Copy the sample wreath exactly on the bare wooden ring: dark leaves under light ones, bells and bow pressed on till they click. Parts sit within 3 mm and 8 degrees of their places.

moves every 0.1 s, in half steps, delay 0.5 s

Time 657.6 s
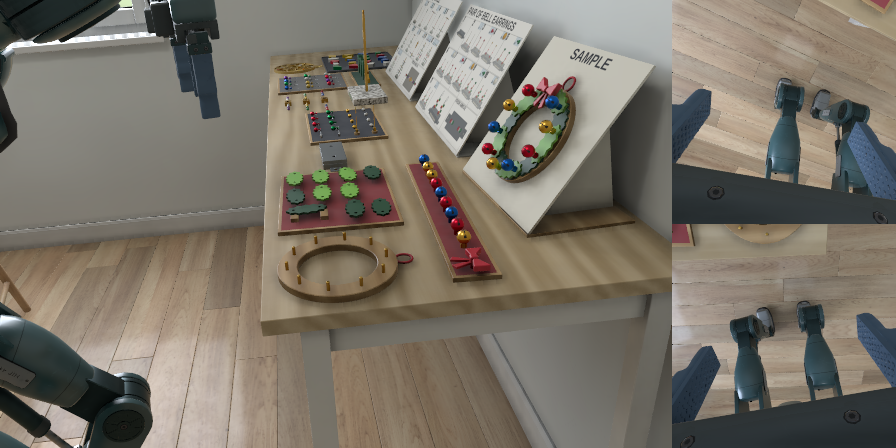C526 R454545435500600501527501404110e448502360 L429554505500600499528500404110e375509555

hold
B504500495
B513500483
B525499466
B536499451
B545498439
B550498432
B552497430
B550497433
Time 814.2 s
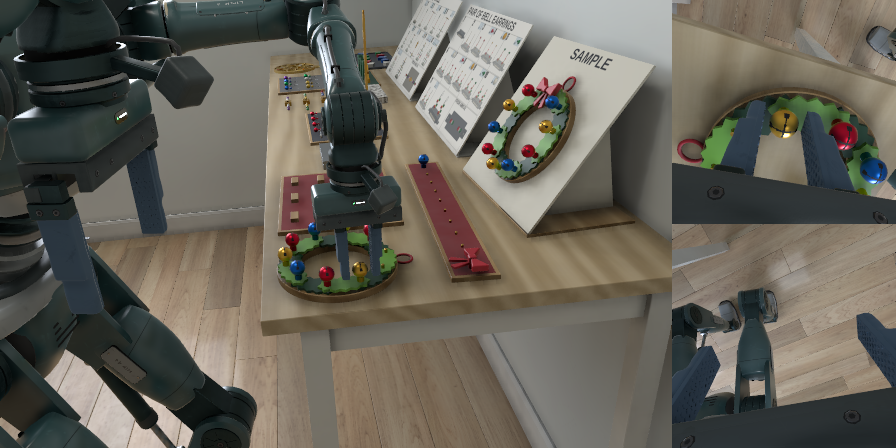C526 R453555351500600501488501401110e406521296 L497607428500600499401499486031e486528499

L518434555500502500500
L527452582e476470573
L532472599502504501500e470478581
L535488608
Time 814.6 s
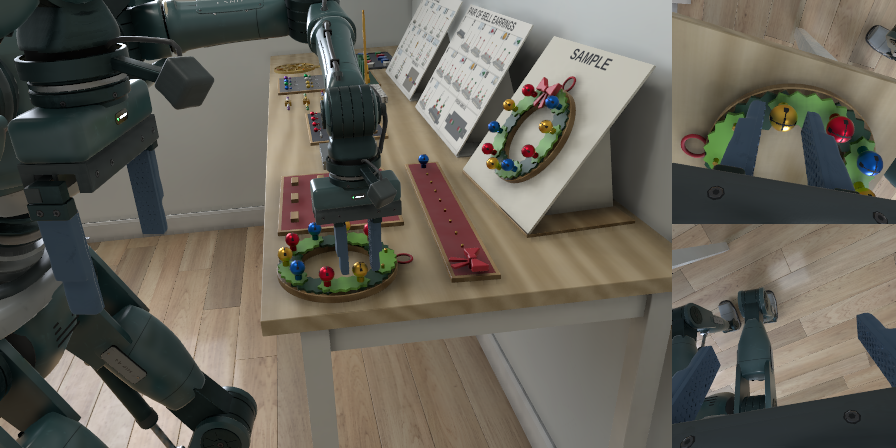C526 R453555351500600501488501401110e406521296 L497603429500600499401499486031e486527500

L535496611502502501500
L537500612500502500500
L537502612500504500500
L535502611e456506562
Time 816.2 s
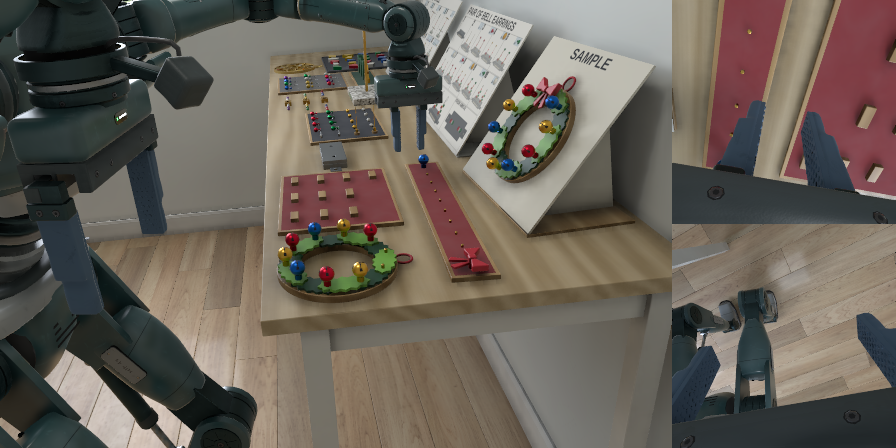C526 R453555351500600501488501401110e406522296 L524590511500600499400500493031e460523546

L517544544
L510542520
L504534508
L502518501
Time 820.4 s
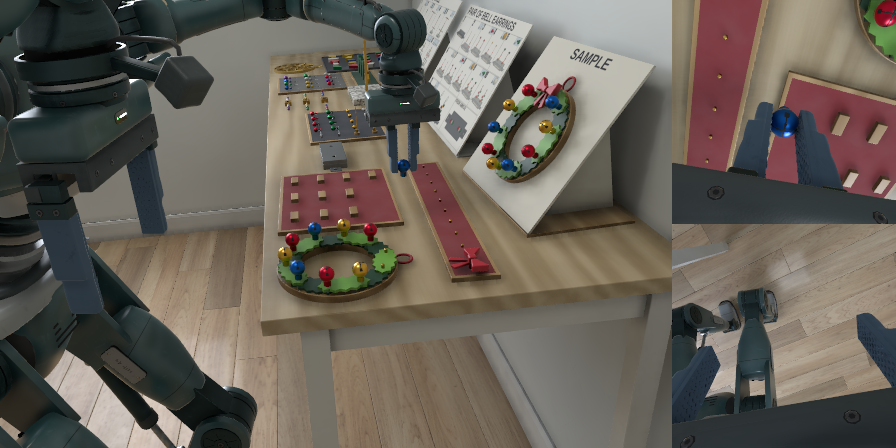C526 R453555351500600501488501401110e406522296 L517590480500600500401500490020e470521535

L477524416500498500500e526504434
L484534436
L489540459
L496538479
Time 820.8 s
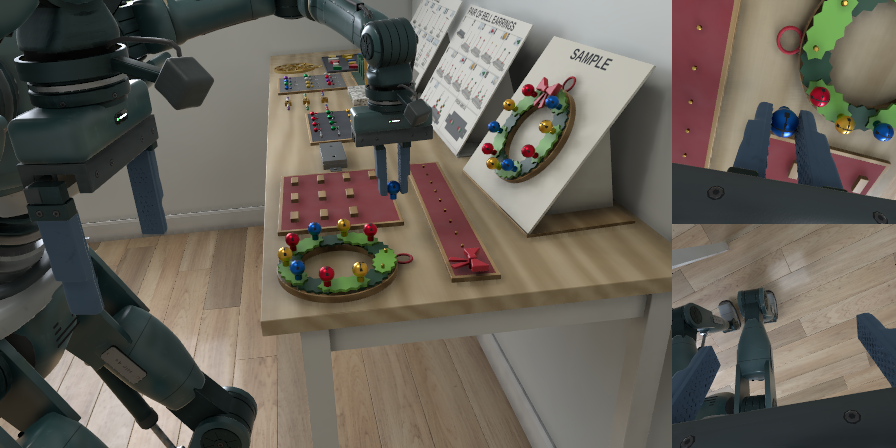C526 R453555351500600501488501401110e406522296 L511590457500600500401500487020e478520522

L499530492498498499500
L498518499
L499506502500500500500
hold
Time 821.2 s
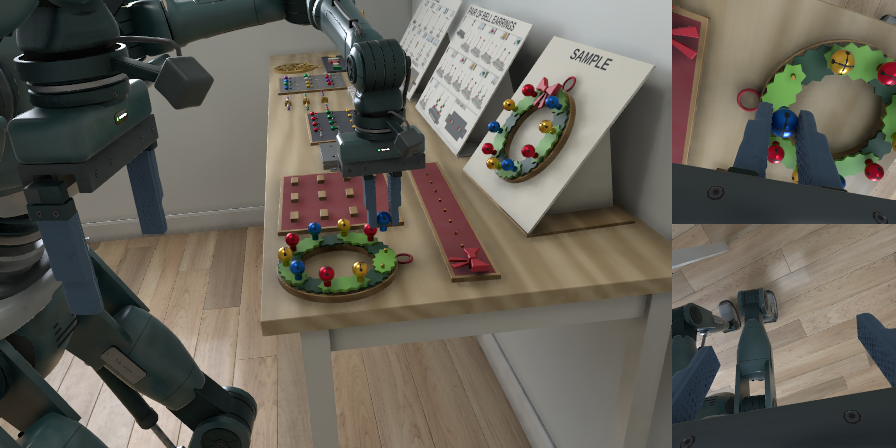C526 R453555351500600501488501401110e406521296 L506595440500600500401500486020e484522508

hold
hold
hold
L501512498
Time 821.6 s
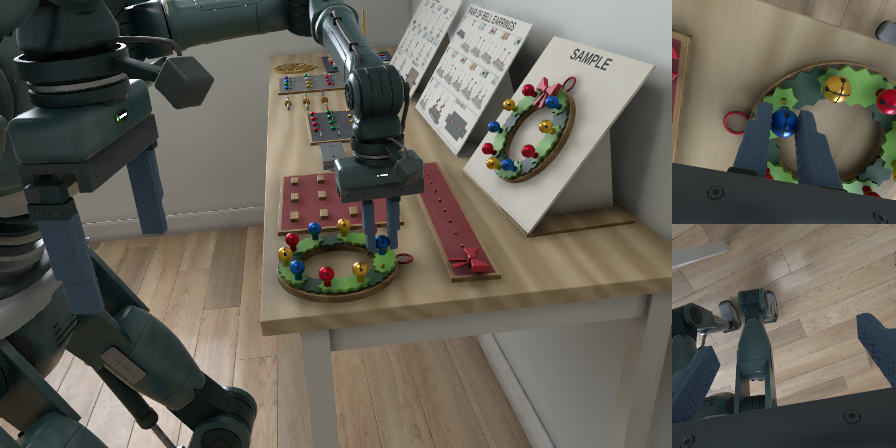C526 R453555351500600501488501401110e406522296 L506601437500600500401500485020e485525506

L501524498
L501526498
L500518500
L500514500
L500514500
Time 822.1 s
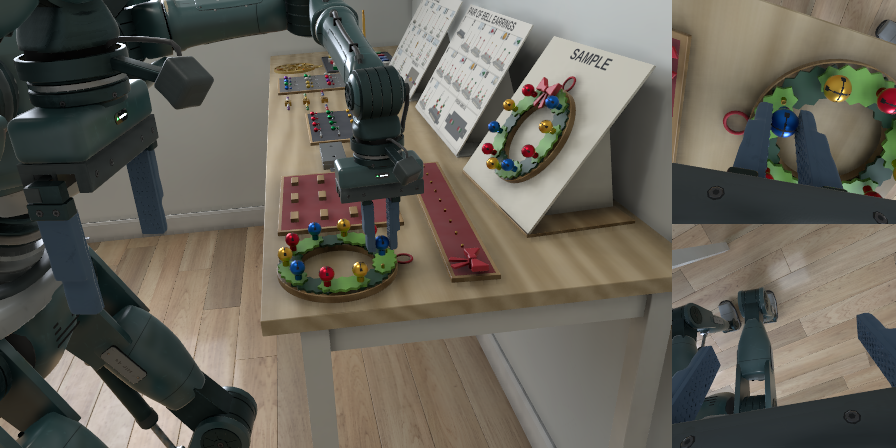C526 R453555351500600501488501401110e406522296 L506601437500600500401500485020e485525506

L500522500
L500528500
L500522500
L500520500
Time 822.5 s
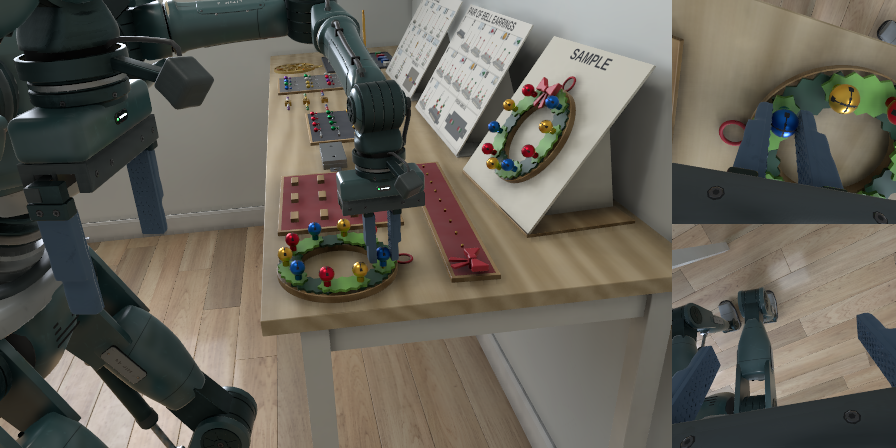C526 R453555351500600501488501401110e406521296 L506606437500600500401500485020e485528505

L500512500
L500504500
L500500500
L500496500e499488502
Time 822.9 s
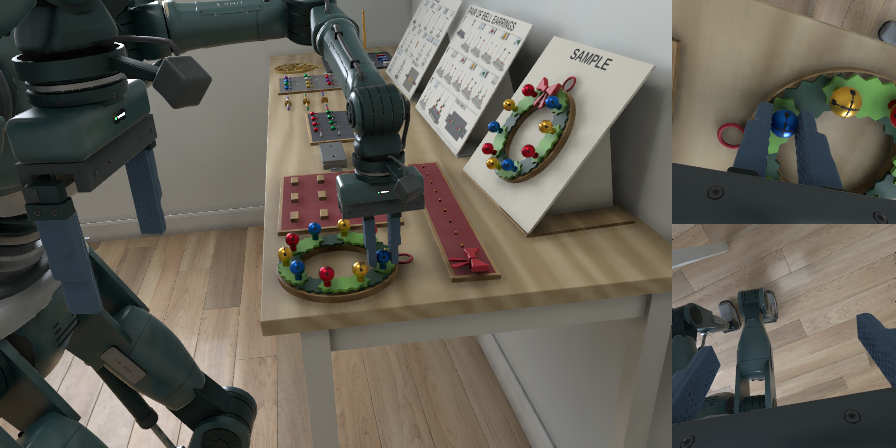C526 R452555351501600501488501401110e406521296 L506607437500600500401500485020e485529505

Le500492500
hold
hold
hold
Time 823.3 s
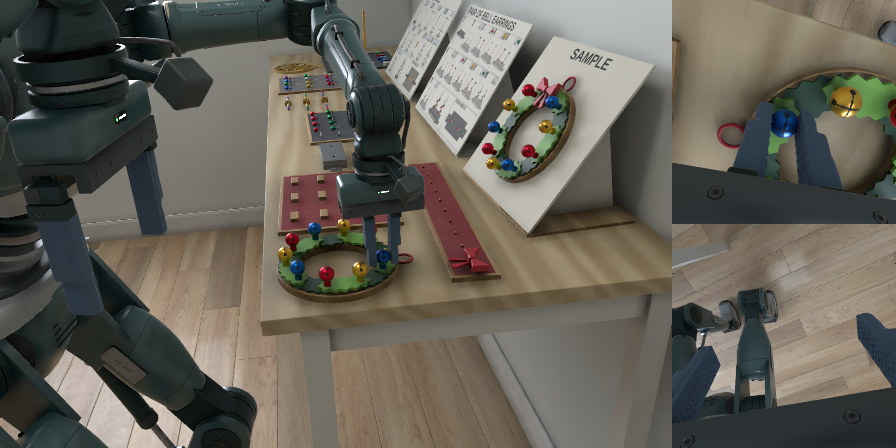C526 R453555351500600501488501401110e406522296 L506607437500600500401500485020e485529505

hold
L498500499
L500502500500500500511
hold
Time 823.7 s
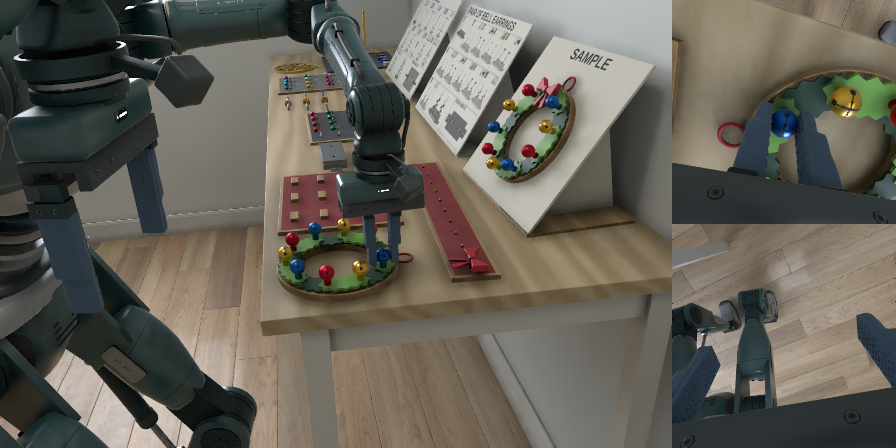C526 R453555351500600501488501401110e406521296 L506606437500600500401500485020e485528505

hold
hold
L500496500
L500476500
L503452500
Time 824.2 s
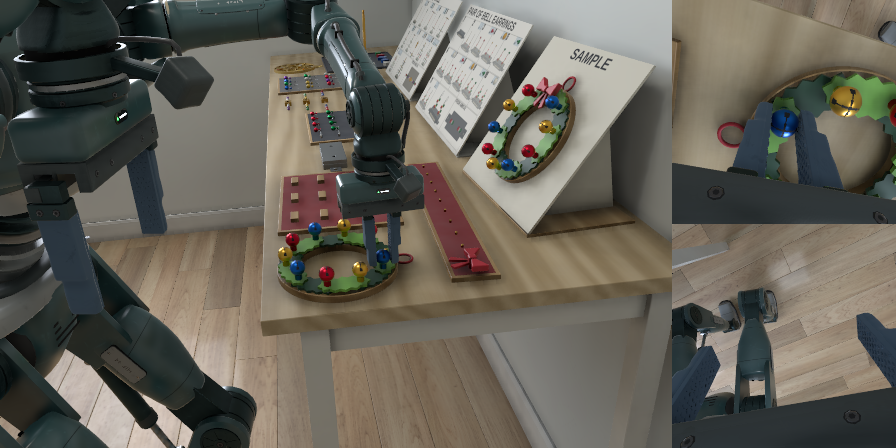C526 R453555351500600501488501401110e406521296 L506607437500600500401500485024e485528505

L524436501500502500500
L553436503500506500503
L583454504500508500500e504480475
L598478505502508501500
L600500505500508500500
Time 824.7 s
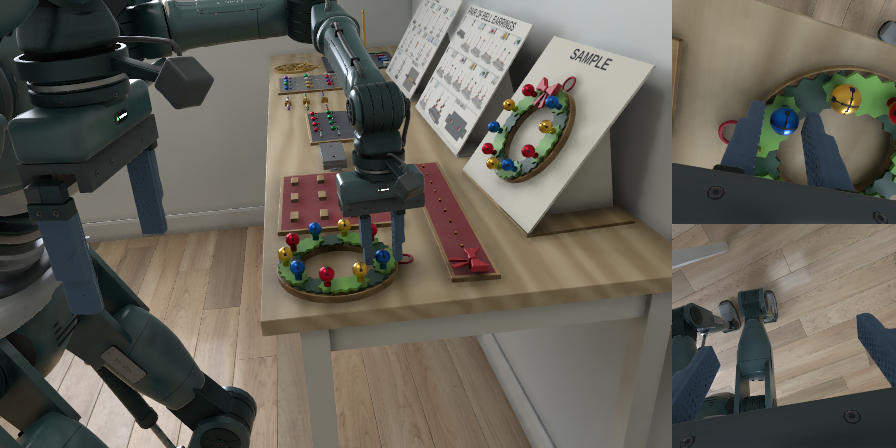C526 R453555351500600501488501401110e406521296 L506605437500600500401500485031e485527505

L593514504500508500500
L573530504501506498500
L549540503501506498500
L526542503
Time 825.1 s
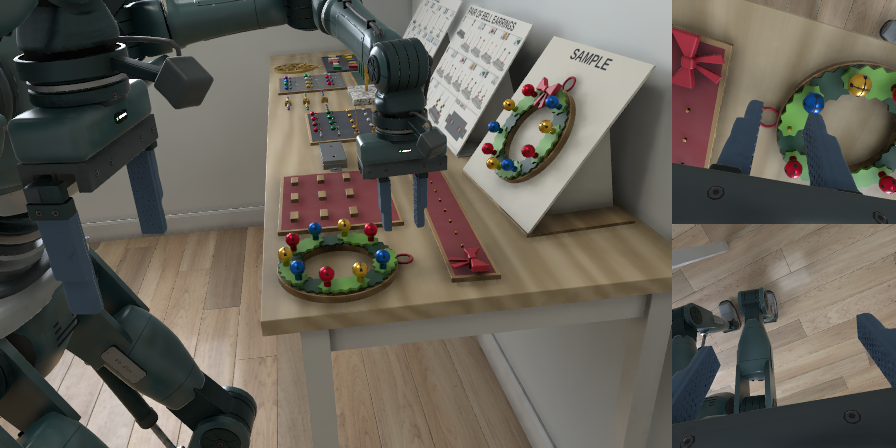C526 R453555351500600501488501401110e406521296 L516593437500600499401500489034e485522504

L512534501
L503520500
hold
hold
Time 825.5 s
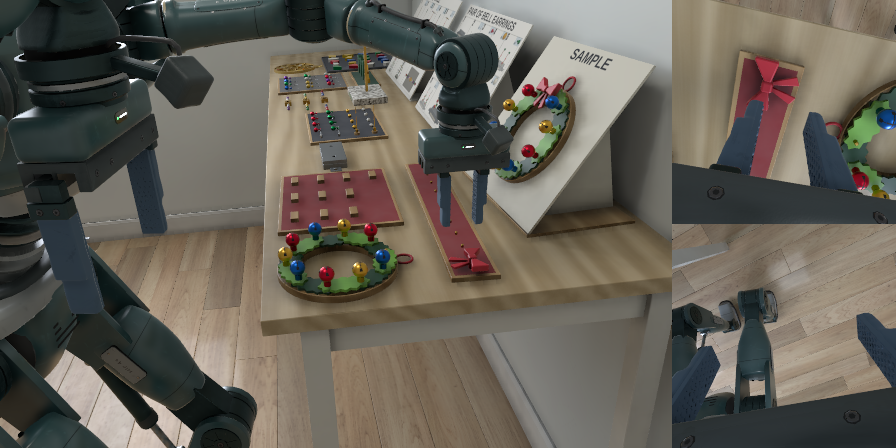C526 R453555351500600501488501401110e406521296 L536596438499600500400499494034e487529492

hold
L500516500500502500489
L500532500
L497536500
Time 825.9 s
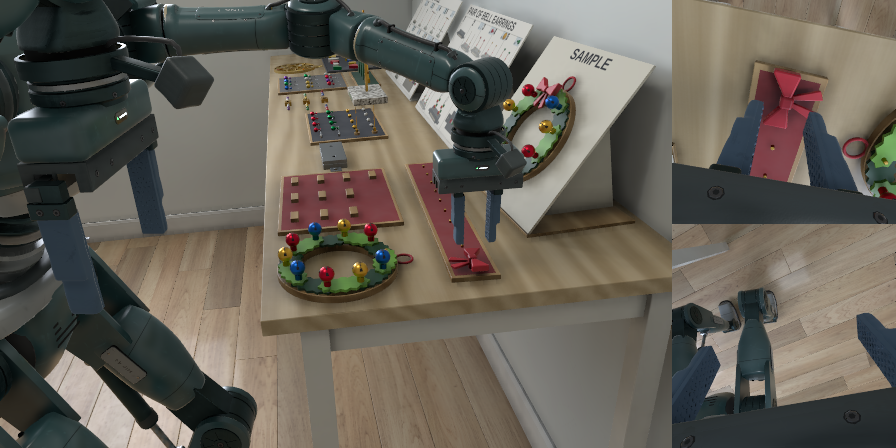C526 R453555351500600501488501401110e406521296 L539602438500600500400500496034e487531490

L500528500e499508494
L500516500
L500506500
hold
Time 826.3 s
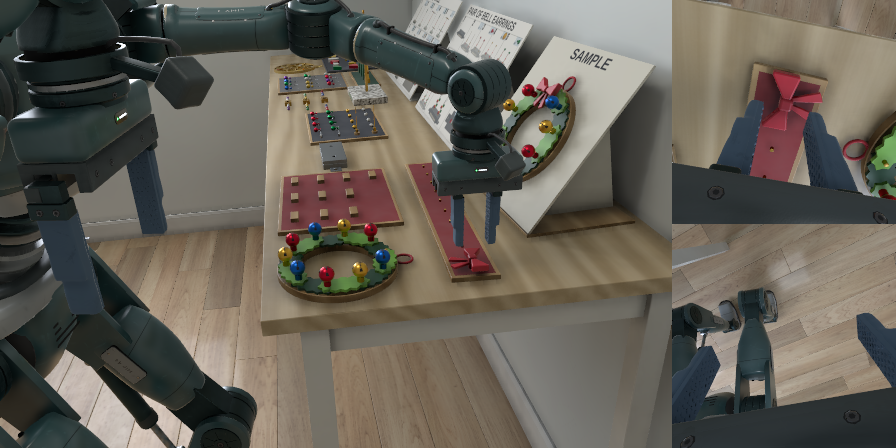C526 R453555351500600501488501401110e406521296 L538603438500600500400500496031e487532490

hold
hold
L500500500500500500484
hold
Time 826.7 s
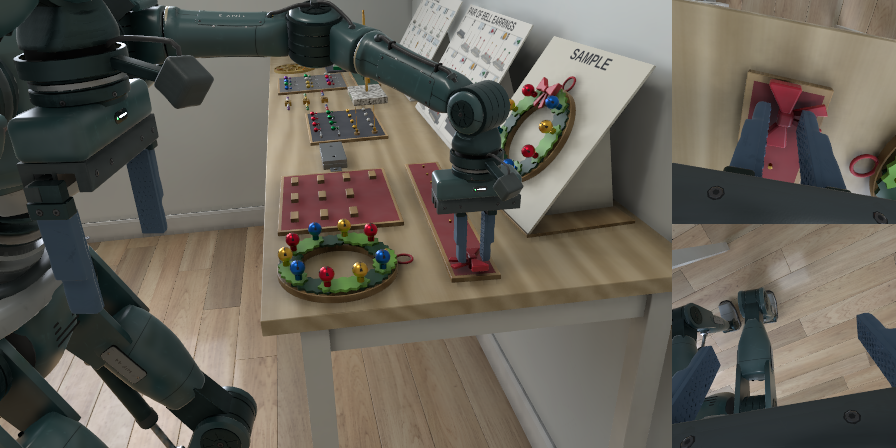C526 R453555351500600501488501401110e406521296 L538609438500600500400500497023e487535489

hold
hold
hold
hold
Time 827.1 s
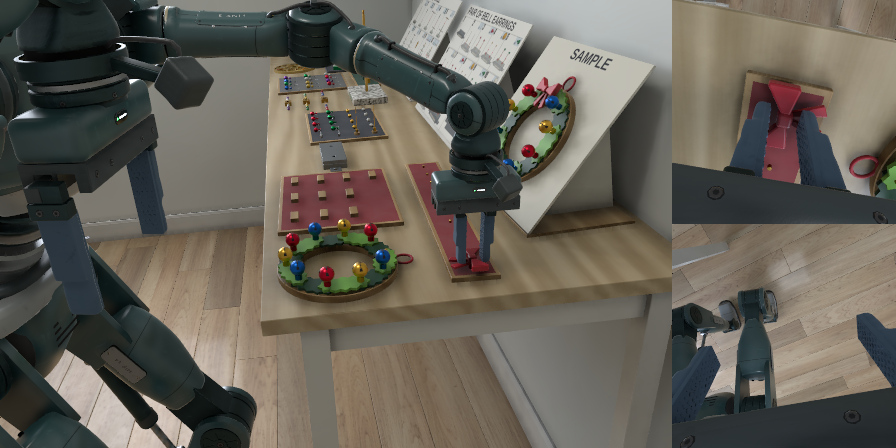C526 R453555351500600501488501401110e406521296 L538609438500600500400500497021e487535489

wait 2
L500480500
L496458502500498500500
L481440508500496500500
L462440513500494500500
L439456523499492502500e491458564
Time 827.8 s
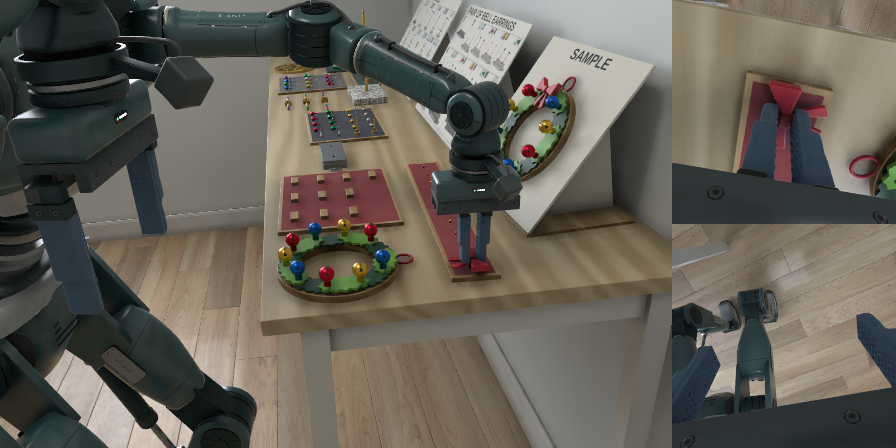C526 R453555351500600501488501401110e406521296 L538609438500600500400500497012e487535489

L421476530500492503500e486466570
L417492532500492503500
L425498528499492502500
L436508524500494503500
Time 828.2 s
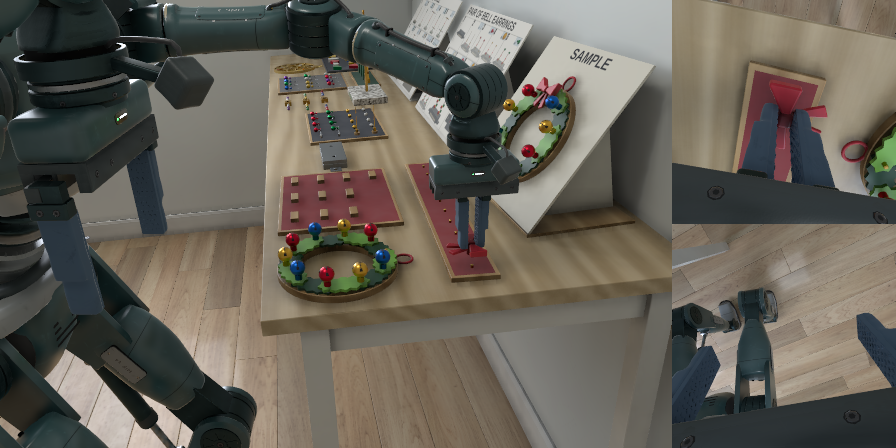C526 R453555351500600501488501401110e406521296 L537602439500600500400500495012e487531493

L451512517502494501500
L467518510
L482518506
L493512502
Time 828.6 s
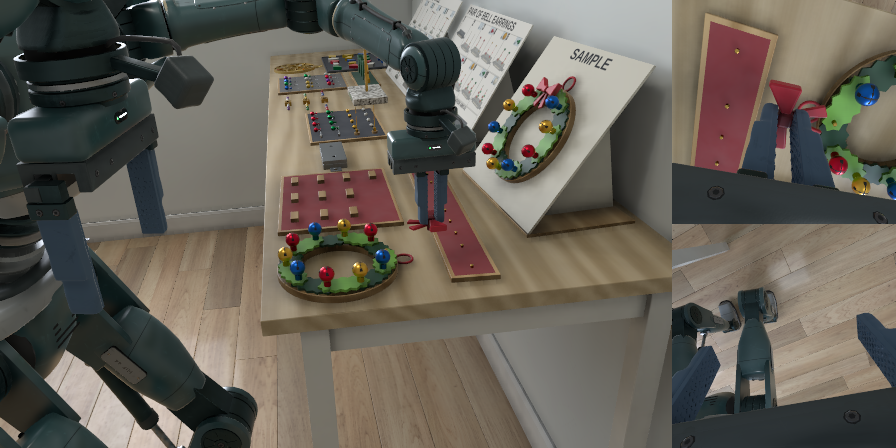C526 R453555351500600501488501401110e406522296 L522595444500600500401500490012e484524507

hold
L500502500
hold
L498502499
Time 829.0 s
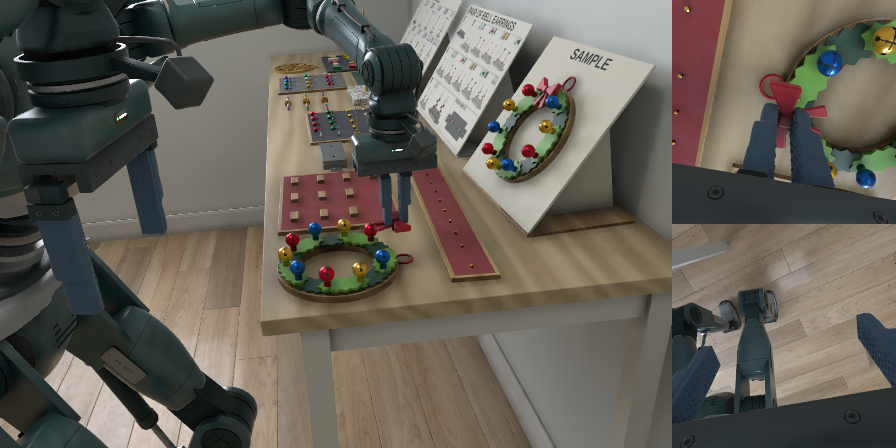C526 R453555351500600501488501401110e406522296 L511598448499600500401500485012e482524515

L491506498
L487512497499500502500
L488520499
L494526498
L498524499
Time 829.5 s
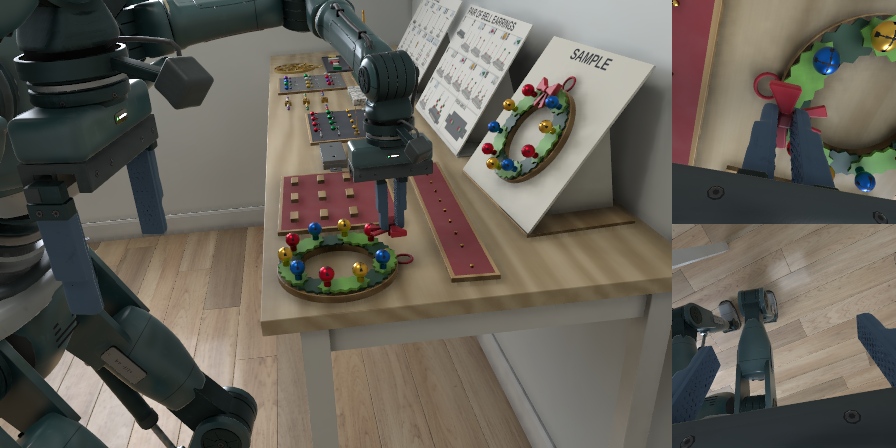C526 R453555351500600501488501401110e406522296 L510599448499600500401499486012e482524515

L500518500e502500494
L500514500e502500494
L500514500
L500516500
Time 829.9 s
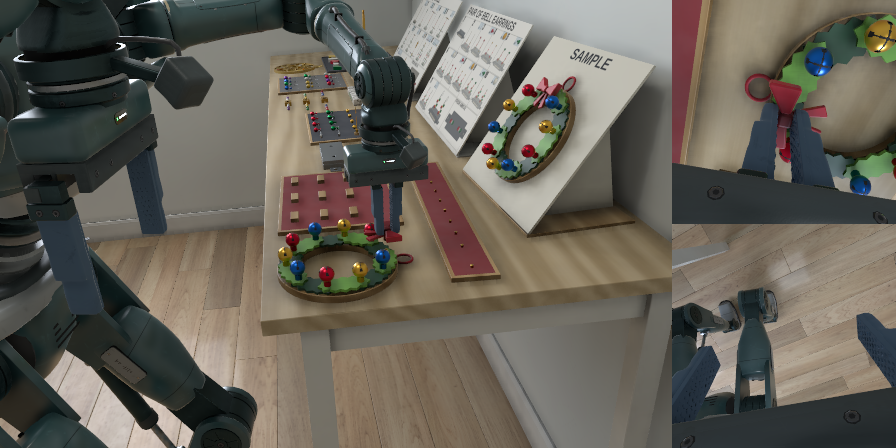C526 R453555351500600501488501401110e406522296 L508601448499600500401499485012e482526515

L500522500500500500500
L500524500
hold
L500514500
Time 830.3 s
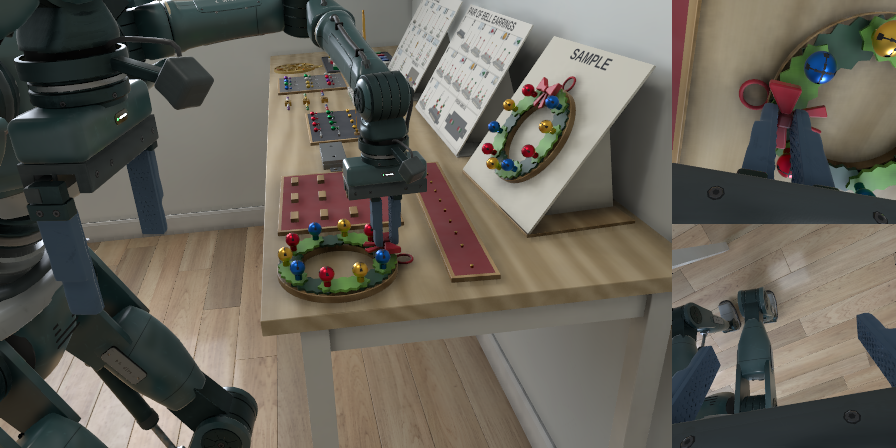C526 R453555351500600501488501401110e406522296 L508606448499600500401499486012e482527514

L500506500
L500500500
L500496500
L500494500
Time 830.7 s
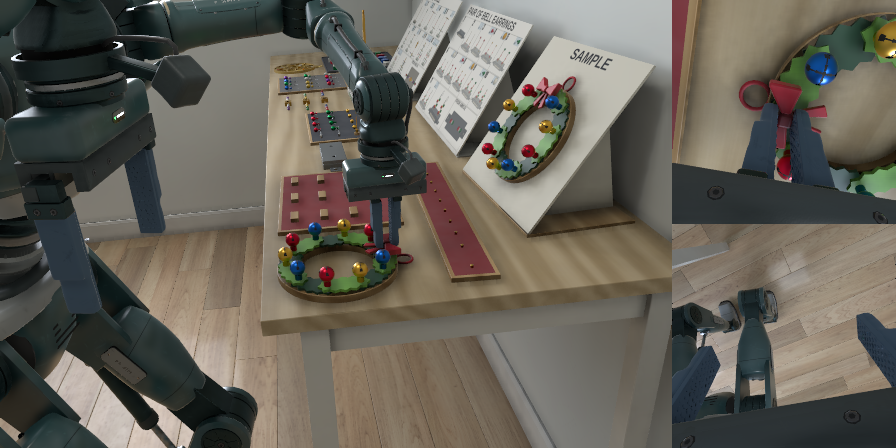C526 R452555351501600501488501401110e406522296 L508606448499600500401499485012e482527514

hold
hold
hold
L498500499
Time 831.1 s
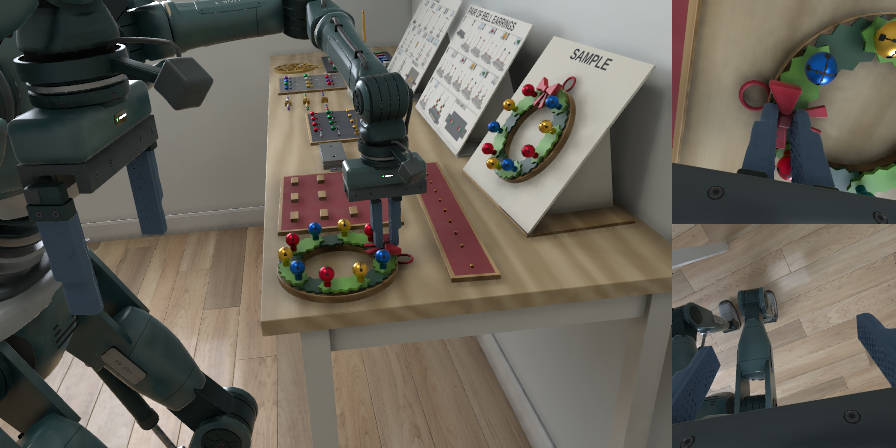C526 R453555351500600501488501401110e406522296 L508606448499600499401499486012e482527514

L498504499500500500511
hold
hold
hold
L502496501
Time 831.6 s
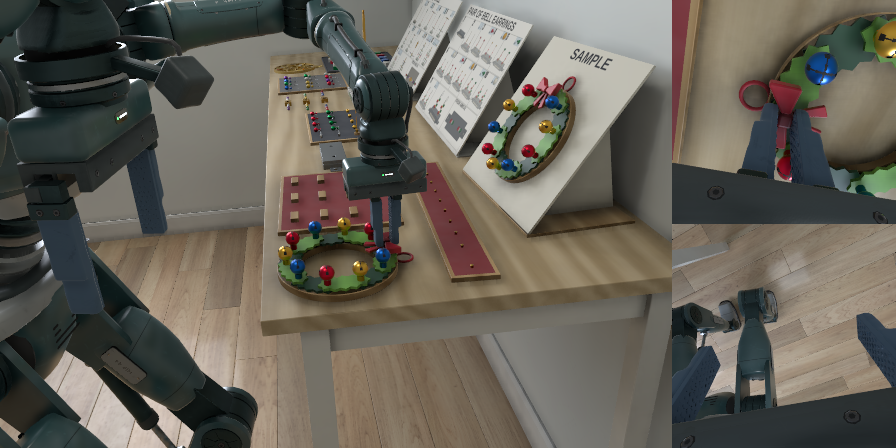C526 R453555351500600501488501401110e406522296 L508605448499600500401499486012e482527514

L500478500
L499454502500500500540
L494434505500500500540
L485422513499500502540e486458525
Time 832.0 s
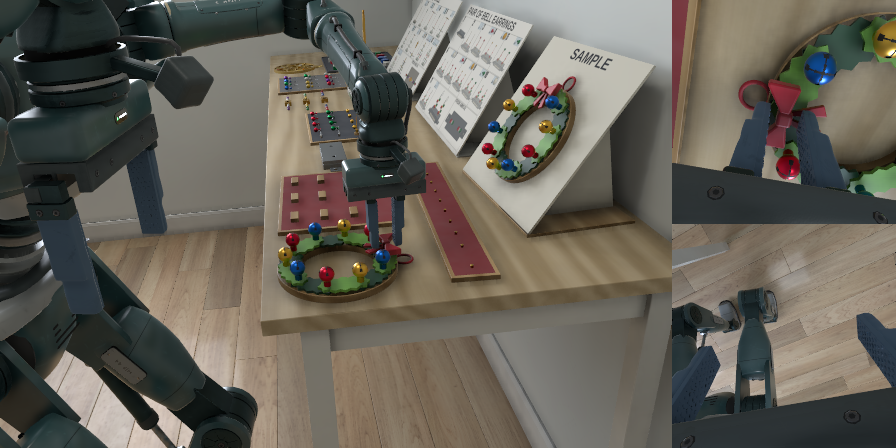C526 R453555351500600501488501401110e406522296 L508606448500600500401500486023e482527514

L469418527499500502540e479454534
L455422538500500500540
L444432545502500501540
L441440550502500501532
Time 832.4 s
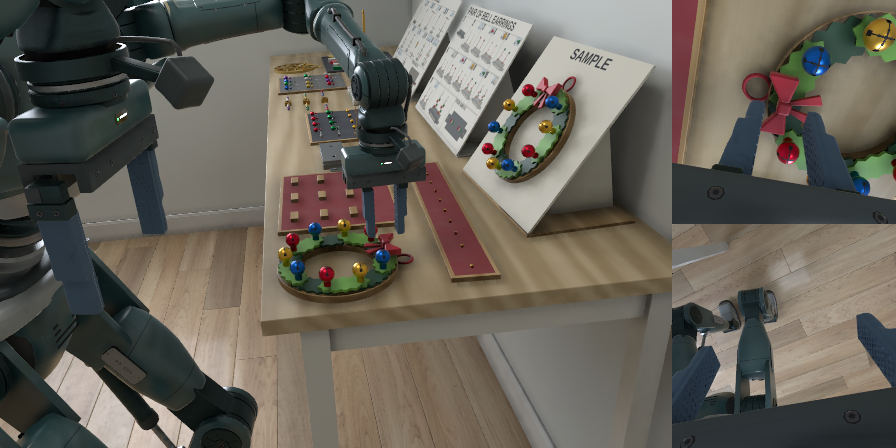C526 R453555351500600501488501401110e406522296 L508599448500600500401499486036e482525515

L443452547
L450460542
L459468534
L469476527
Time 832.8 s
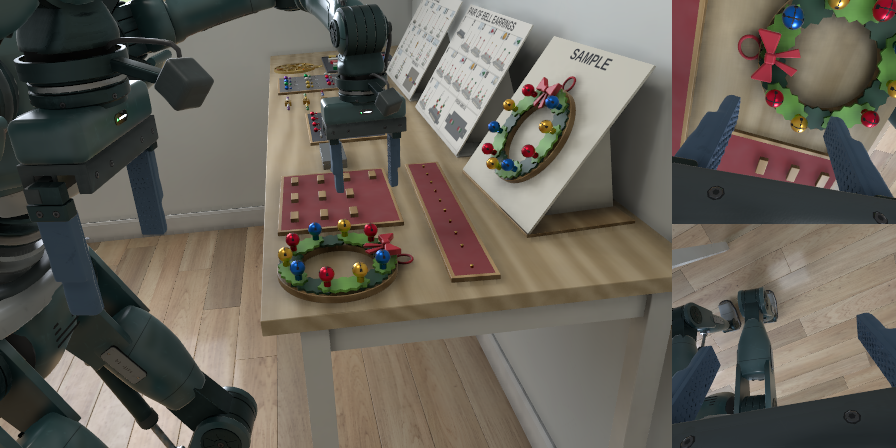C526 R453555351500600501488501401110e406522296 L499581455499600499401499486077e475515526

L482486516
hold
hold
hold
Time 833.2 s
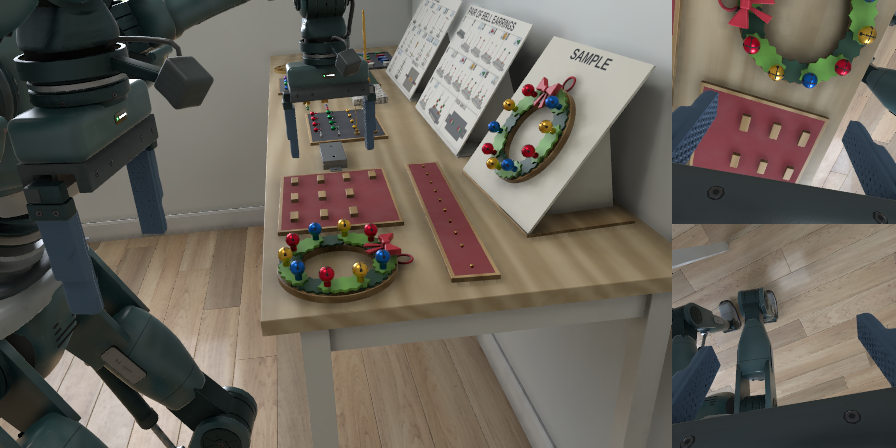C526 R453555351500600501488501401110e406522296 L488572464500600500401499486100e467512536

hold
hold
hold
hold
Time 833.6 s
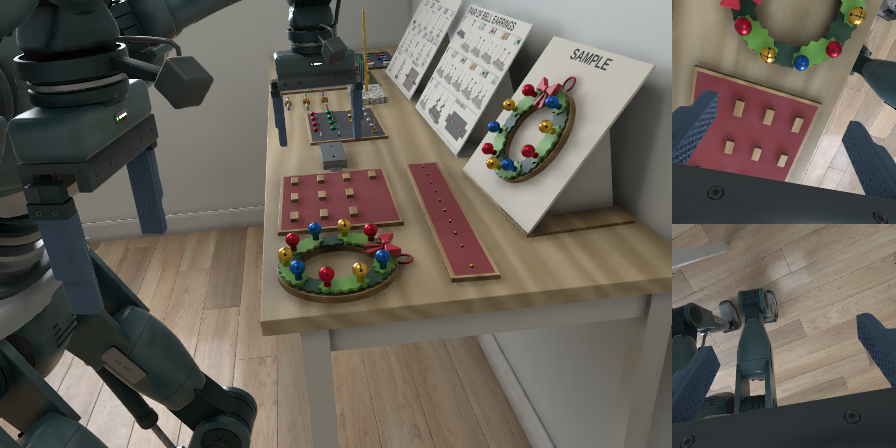C526 R453555351500600501488501401110e406522296 L486570466499600500401499486100e465512538

hold
hold
hold
hold
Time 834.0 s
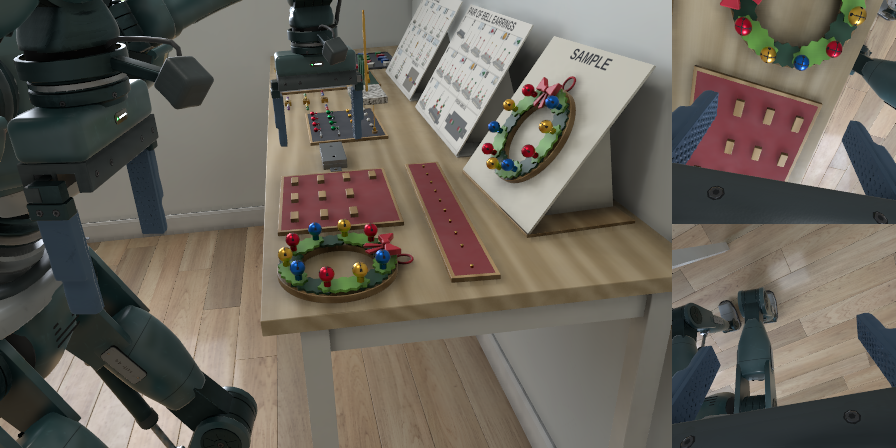C526 R453555351500600501488501401110e406522296 L486570466499600500401499486100e465512538

hold
hold
hold
hold
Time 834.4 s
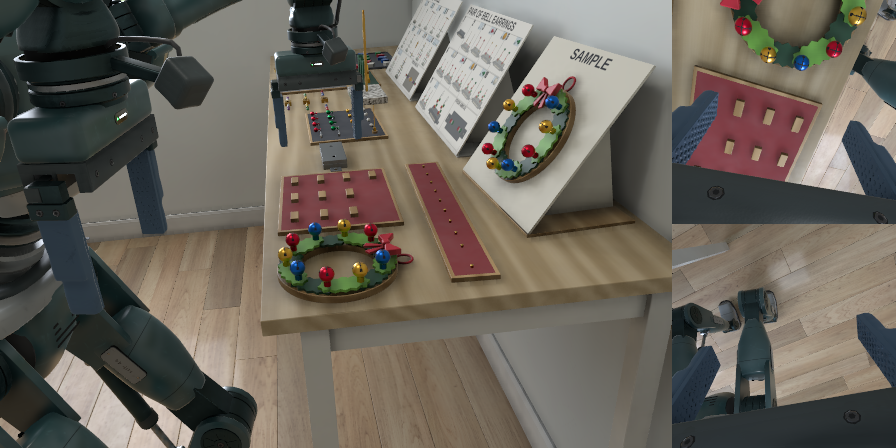C526 R453555351500600501488501401110e406522296 L486570466499600500401499486100e465512538

done
